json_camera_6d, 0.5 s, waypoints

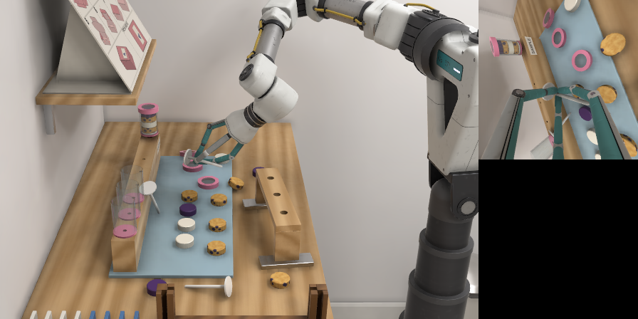R -103 -1 1736, -66 49 57, 30 87 -39, 3, tips 0 -7 199, 4 3 199, -10 6 199. Base. Camera 868, 1 -90 -43
{"arm": {"position": [-0.103, -0.001, 1.736], "rotation": [0.683, 0.091, 0.725, 0.303, 0.868, -0.394], "gripper": 0.003, "thumb": [0.000, -0.007, 0.199], "index": [0.004, 0.003, 0.199], "middle": [-0.010, 0.006, 0.199]}, "base": [0.000, 0.000, 0.000]}

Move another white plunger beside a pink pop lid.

{"arm": {"position": [-0.115, -0.037, 1.870], "rotation": [0.785, 0.198, 0.587, 0.089, 0.902, -0.423], "gripper": 0.000, "thumb": [0.000, -0.002, 0.197], "index": [-0.002, 0.001, 0.197], "middle": [-0.001, -0.001, 0.195]}, "base": [0.000, 0.000, -0.001]}
